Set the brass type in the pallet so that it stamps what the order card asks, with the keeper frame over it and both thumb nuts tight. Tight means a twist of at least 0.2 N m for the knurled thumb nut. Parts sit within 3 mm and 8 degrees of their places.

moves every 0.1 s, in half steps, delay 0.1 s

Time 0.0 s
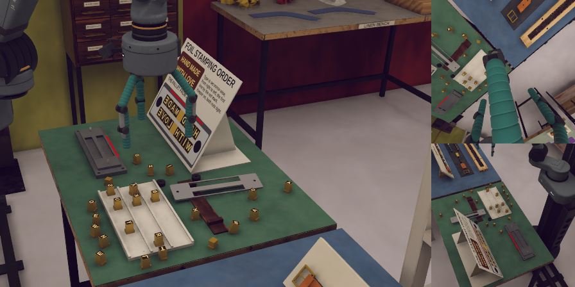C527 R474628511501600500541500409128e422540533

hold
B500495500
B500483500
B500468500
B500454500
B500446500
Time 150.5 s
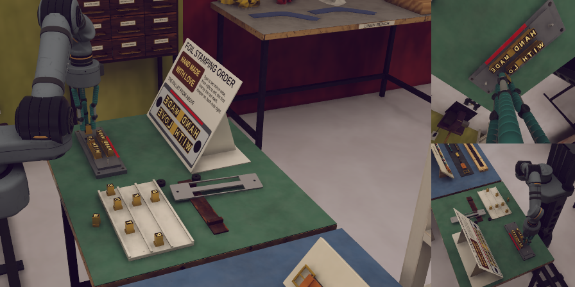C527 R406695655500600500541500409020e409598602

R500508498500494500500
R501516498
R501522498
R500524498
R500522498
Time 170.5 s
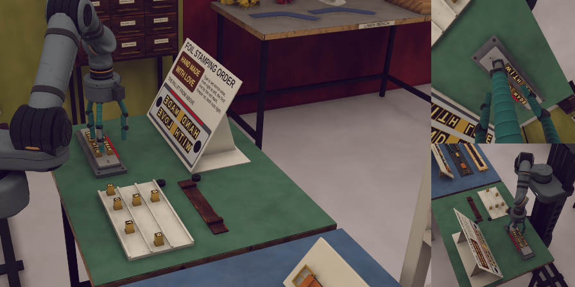C527 R424697633500600500410500455091e421591583

R607500426500488500466
R605500426500490500500
R603502425500490500500
R598512430500490500500
R586524441498492499500e543522466
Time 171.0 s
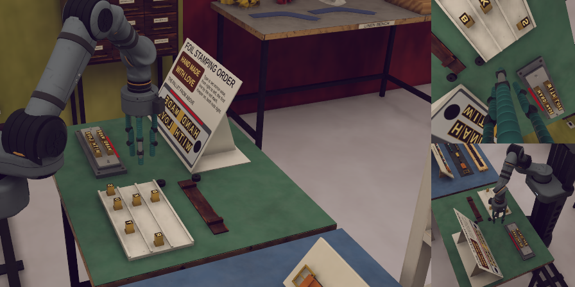C527 R456697611500600501416500446046e435589569

R556528461498494499500e531524482
R528524479
R511514493
hold
hold
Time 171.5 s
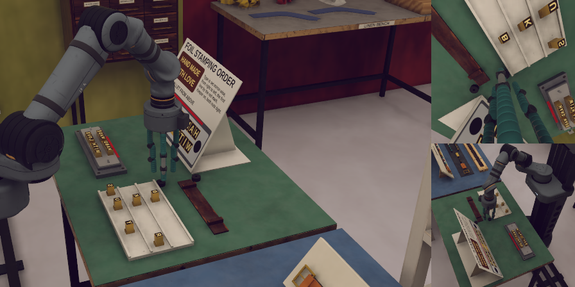C527 R469702602499600500419499442046e443593564

hold
hold
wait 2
R499500502
hold
hold
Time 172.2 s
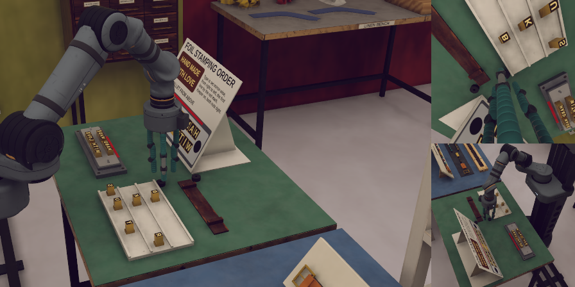C527 R469702602500600500419500442046e443593565

hold
R502506500
R502514500
R502526500
R501534498502500500494
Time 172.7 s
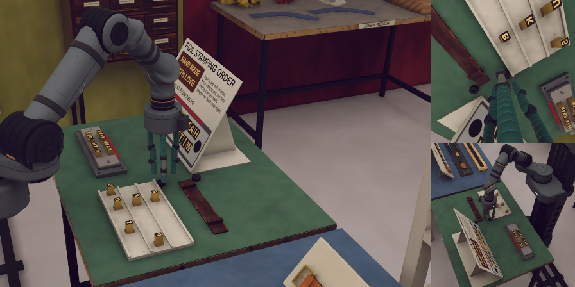C527 R469704602500600500419500442046e443594565

R502528500
R500518500
R500508500500500500500
hold
hold
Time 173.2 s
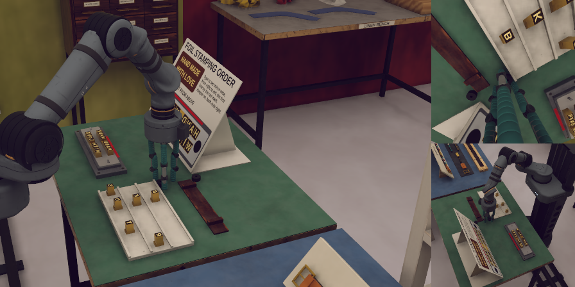C527 R470710602500600500419500442040e445597566

R500500500500500500490
hold
hold
hold
hold
hold
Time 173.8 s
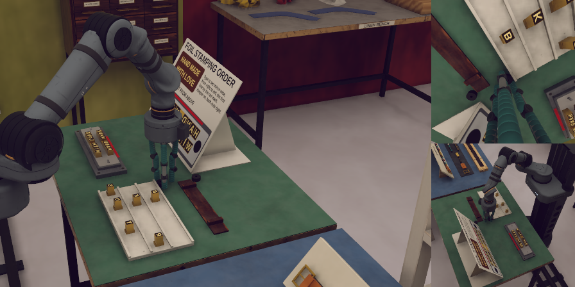C527 R470710602500600500419500442031e445597566

R500496500500500500493
R500488500
R495472505
R487456516
R476458529500500500504
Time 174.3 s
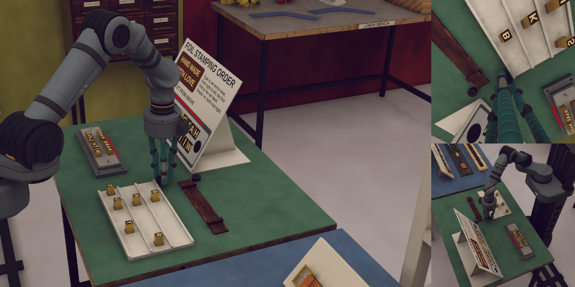C527 R469707602500600501419500442030e444596566

R465478540
R460506545
R463530542
R473538534
R484528518
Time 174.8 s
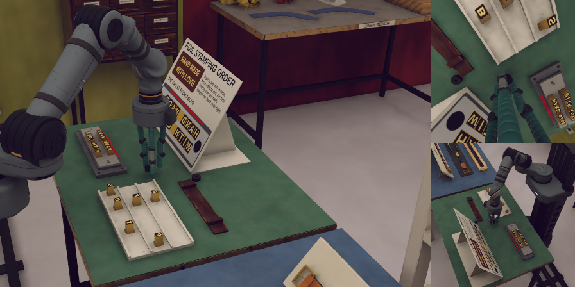C527 R460706613500600500419500442029e439594572

R494516508
R498512500
R500510500
R500506500
R500504500
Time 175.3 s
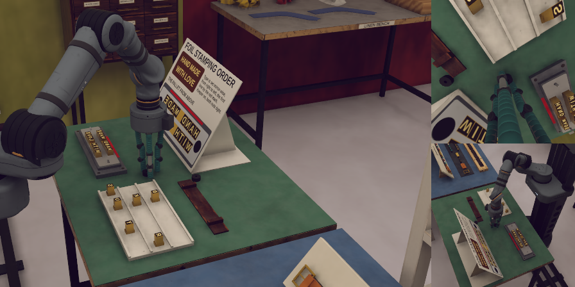C527 R459710615500600501419500442029e439598575

hold
R500500500
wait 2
R500500500500500500515
R500500500500500500512
hold
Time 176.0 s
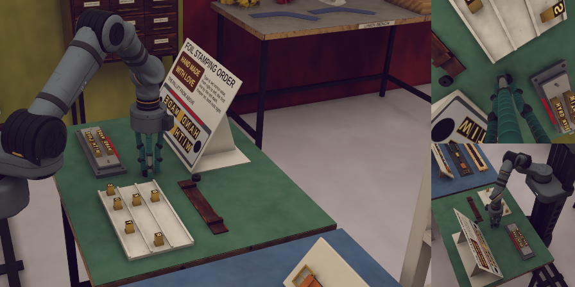C527 R458710615500600501419500442029e439598575

hold
hold
hold
R500494500500496500500
R500486500500490500500
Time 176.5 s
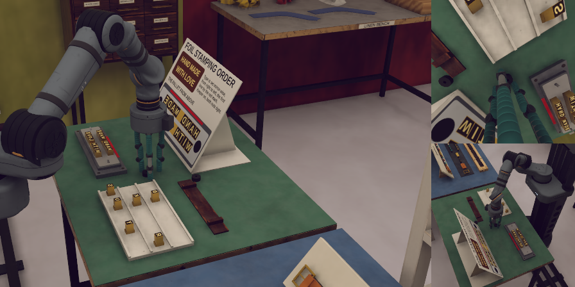C527 R458710615500600501419500442041e439598575

R498466499500470500500
R498444499500444500500
R498440499498422500496
R498456499498406500500
R496478499498398500500
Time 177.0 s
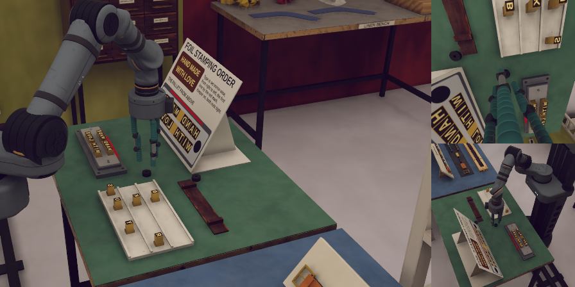C527 R458699614500600501447501415041e437591572

R497492497499398502500
R495498497500398502500
R495500497500396500500e497502497
R495500497500396500500
R497500497500398502500
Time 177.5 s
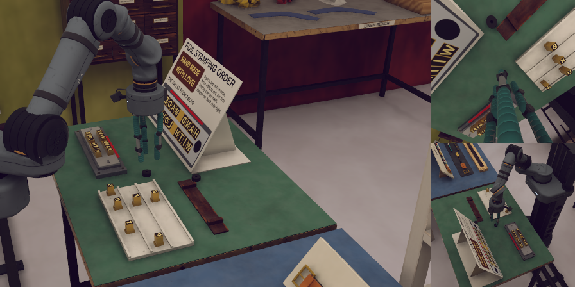C527 R457696614500600500548500412037e436589571

R498506499500404502500
R498518499500412500500
R498526499500432500500
R498526499500458500500
R500520498500482500500
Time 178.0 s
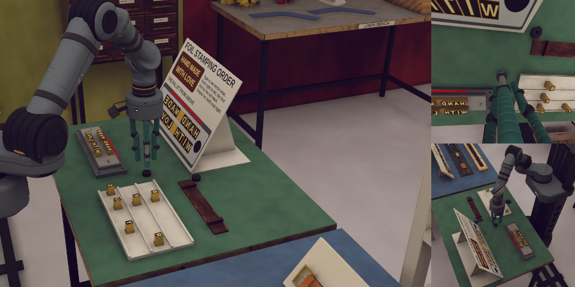C527 R456700613500600501596500471037e436590572

R500508500500494500500
hold
R500500500
hold
R500504500
R498508500
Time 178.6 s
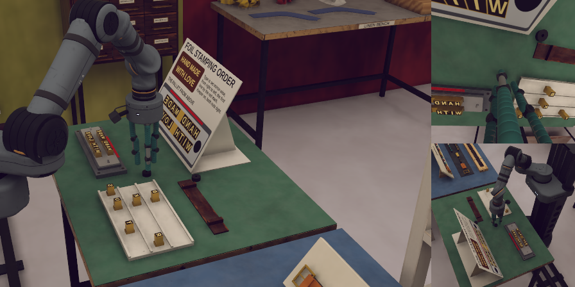C527 R456702613500600501597500476037e436591573

R498518500
R498532500
R500534500500500500494
R500524500
R500512500500500500488
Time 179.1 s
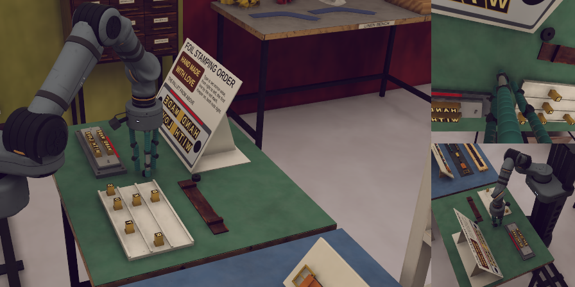C527 R456708613500600500597500476036e437594575

hold
hold
R500500500500500500497
hold
hold
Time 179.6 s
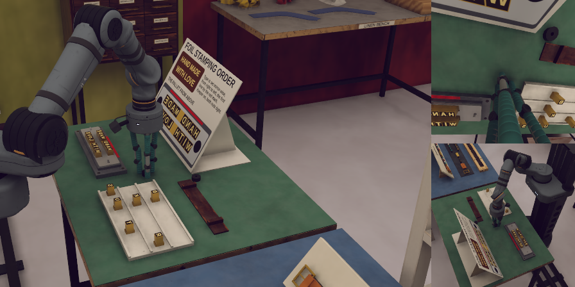C527 R456710613500600500597500476024e438595576

R498494500500496500490
R496484501500490500490
R488466503500470500490
R480446503500442500500
R470444505500420500500
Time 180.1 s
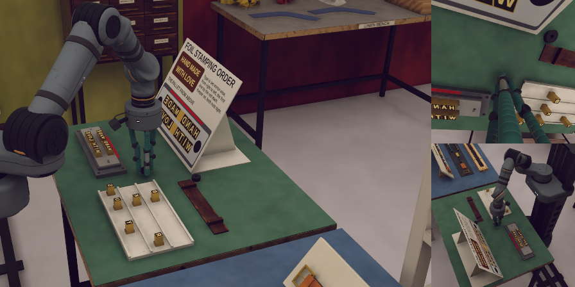C527 R455706614500600500599500486023e436593574

R465460507498406500500e475482492
R463482507498398500500
R463496507499396502500
R463500507500396502500
R463500507500396500500
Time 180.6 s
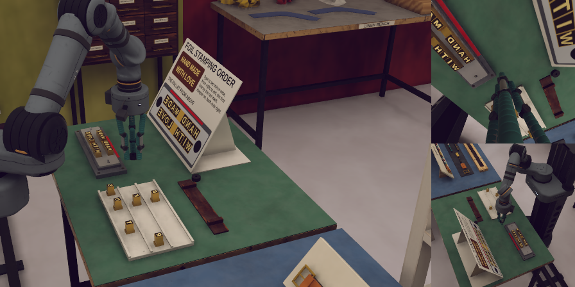C527 R446697615500600500574500567023e430587572

R462498505500396500500
R462500505499396502500
R463500507499396502500
R463500509500396500500
R465500507500402500500e480500501
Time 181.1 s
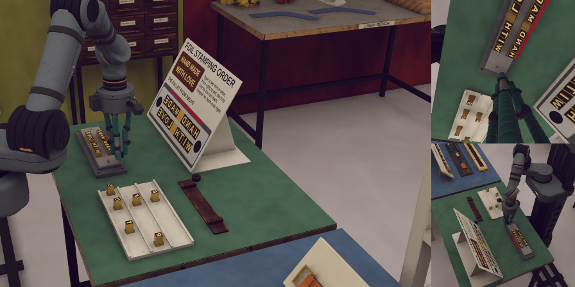C527 R436697616500600500496500600023e425585574

R468502504500410502500
R476506504500432502500
R486512503500458500500
R492514502500480500500
hold
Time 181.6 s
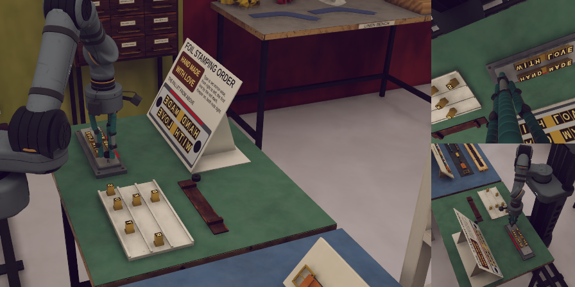C527 R428698618500600500427500568023e421585576

hold
R502500500500500500500
hold
R500502500
R500504500
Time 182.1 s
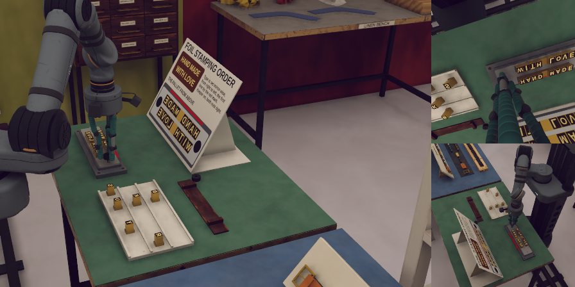C527 R428700618500600500423500564023e421586576

R502506500
R502508500
R500508500
R500506500
R500506500
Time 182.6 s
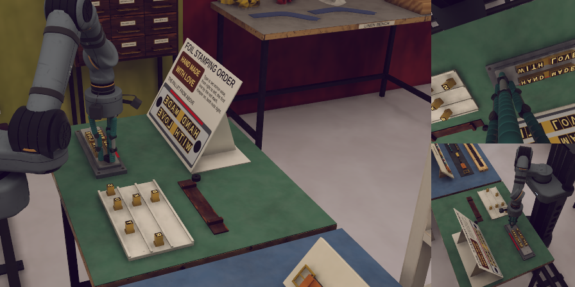C527 R428701618500600500423500564023e421586577

R500506500
R500506500
hold
hold
R502504500500548500500
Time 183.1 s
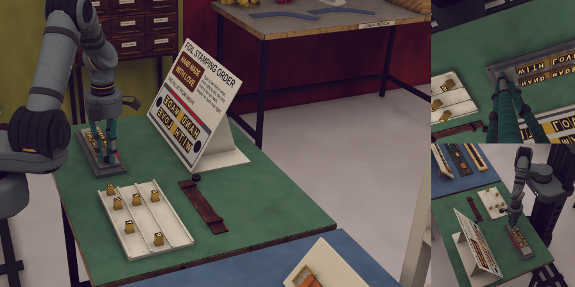C527 R428702618500600500423500564023e421587578

R502504500500596500500
R502504500500616500500
R502504500500618498500
R502504500500618498500
R502504500500618498500
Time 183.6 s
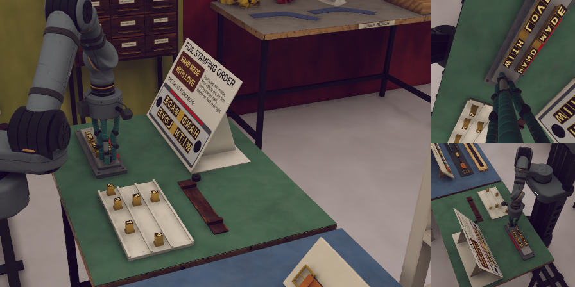C527 R428702618500600500501500600023e421587577

R502504500500618498500e500510494
R502504500500620498500
R501504498500620498500
R501504498500618498500
R501504498500618498500
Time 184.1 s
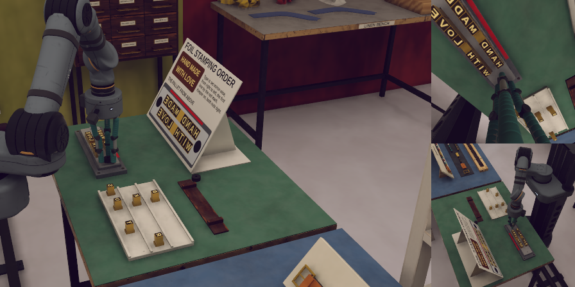C527 R428702618500600500589500545023e421588576

R501504498500618498500
R500504498500618500500
R500506498500618500500
R500506498500620498500
R500506498500618498500
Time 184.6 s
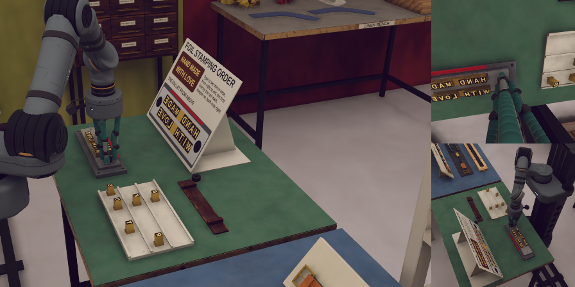C527 R428702618500600500581500441023e421589576

R500506498500618500500e498514490
R500506498500618500500
R500506498500618498500
R500506498500618498500
R500506500500618498500
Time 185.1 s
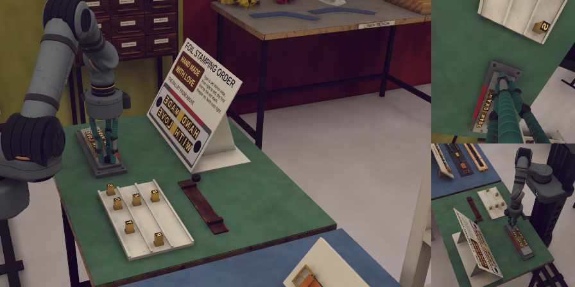C527 R428702618500600500485500401023e421591574

R500506500500620498500
R500506500500620498500e494516493
R500506500500618498500
R500506500500618498500
R500506500500610498500
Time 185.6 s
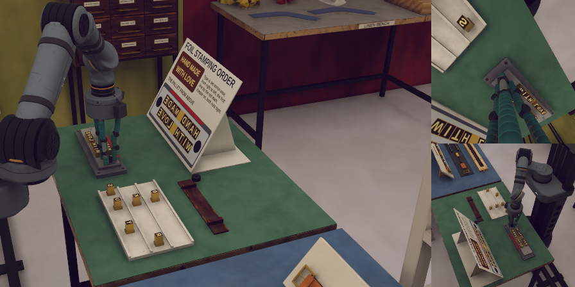C527 R428702618500600500409500458023e420593572

R500506500500570498500
hold
hold
hold
R502502500500498500514
R502500500500486500510
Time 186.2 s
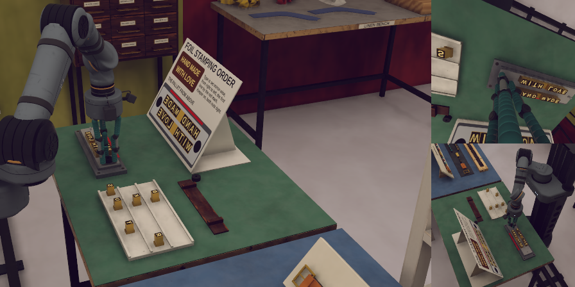C527 R428702618500600500400500509023e420594572

R500500500500446500500
R498498500500406500500
R500500500498388500500
R500500502500384500500
R500500500500384500500
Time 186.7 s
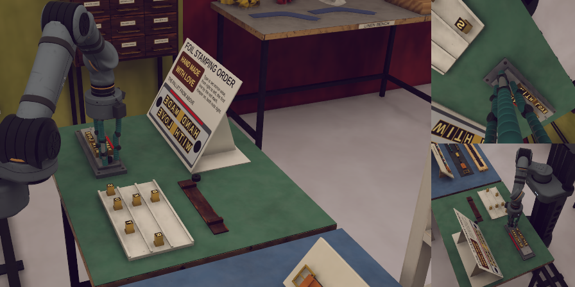C527 R428702618500600500412500452033e420593573

R500500500500384500500
R500500500500384500500
R500500500500384500500e500496502
R500500500499384502500
R500500500498384500500
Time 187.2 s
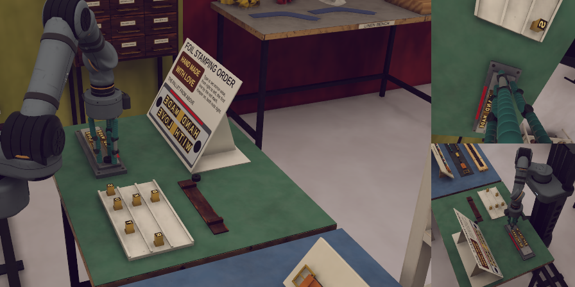C527 R428702618500600501502501400033e420591574

R500500502500384500500
R500500500500384500500
R500500498499384502500
R500500500499384502500
R500500500500384500500
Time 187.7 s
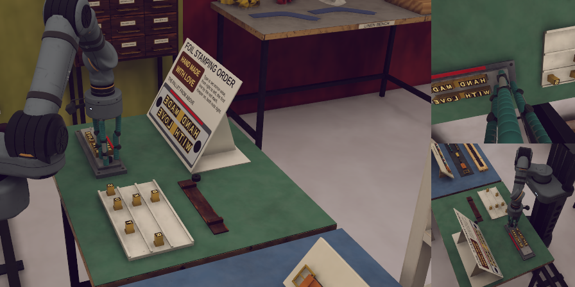C527 R428702618500600500590500456033e421589576

R500500500500386500500
R500500500500386500500
R500500500498384500500e500502502
R500500500498384500500
R500500500500384500500
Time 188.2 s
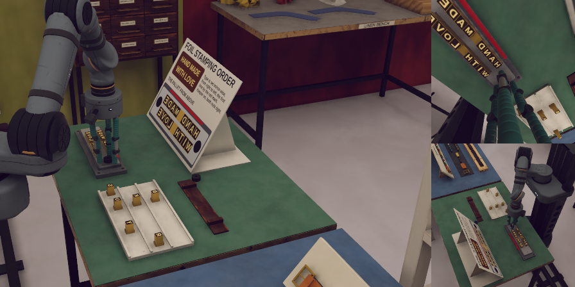C527 R428702618500600500581500558033e421588576

R500500500500384502500
R500500500500384500500
R500500500500384500500
R498500500500384500500
R500500500498384500500
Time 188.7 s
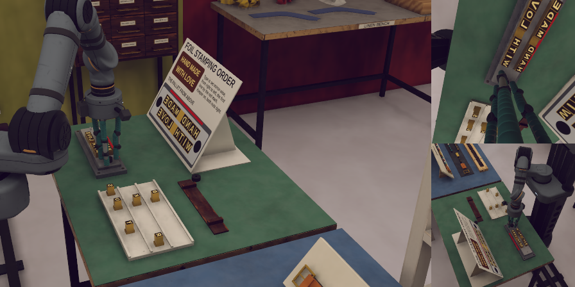C527 R428702618500600500486500599033e421587577

R500500500498392500483
R500500500500436500500
R500500500500490500500e500508494
R500500498500550500500e500510492
R500500500502596500500
